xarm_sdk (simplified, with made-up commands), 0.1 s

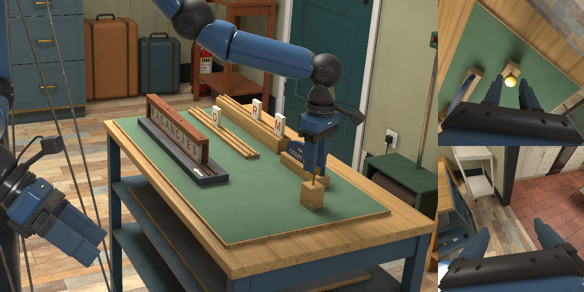R 403 -439 223, 80 12 -58, 34 -90 28, 94. L 638 218 121, 0 0 -100, -39 -92 0, 36. Base. Camera 793 -1176 720, -25 89 -38, 96 29 4
right.set_servo_cartesian([402.7, -438.8, 223.1, 154.7, -49.8, 40.6])
right.set_gripper_position(850)
left.set_servo_cartesian([637.5, 218.5, 121.2, 179.9, 0.0, -23.0])
left.set_gripper_position(327)
base.move(0.0, 0.0, 0.0)

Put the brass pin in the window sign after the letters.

right.set_servo_cartesian([402.3, -438.7, 223.2, 154.6, -49.8, 40.6])
left.set_servo_cartesian([637.7, 218.9, 110.3, 180.3, -0.2, -23.0])
base.move(0.1, -0.2, 0.0)
